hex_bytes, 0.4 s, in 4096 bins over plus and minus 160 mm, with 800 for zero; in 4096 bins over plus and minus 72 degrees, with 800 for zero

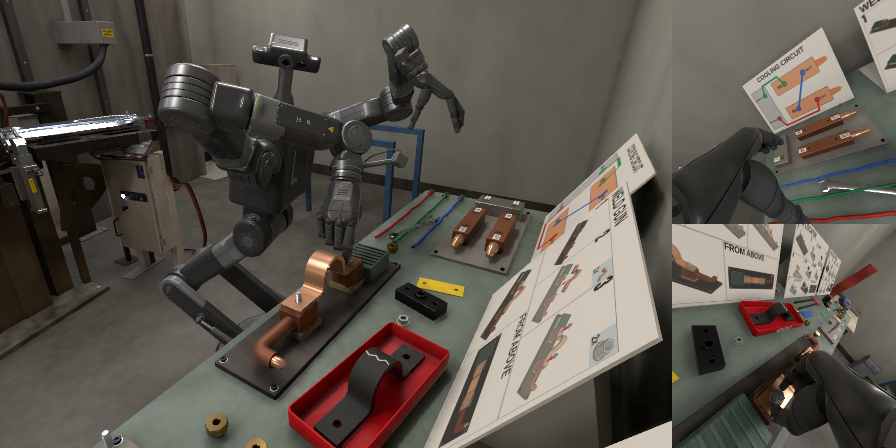R 25 356 668, 0 100 0, -19 0 -98, 12, tips 15 28 125, 15 66 126, 7 44 69, -10 40 63, -22 39 57. L 257 170 1020, 0 100 0, -96 0 28, 96, tips 15 12 123, 21 -106 124, 4 -106 125, -13 -107 122, -28 -104 102. Base. Camera 437, 0 40 92, 100 -1 0

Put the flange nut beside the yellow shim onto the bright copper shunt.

8018047FF7FA7F7334E118008008008008008007F47F183880280D8187FB7FC8128007FE801800800800000800800800800800800800800800800800800800800800800800800
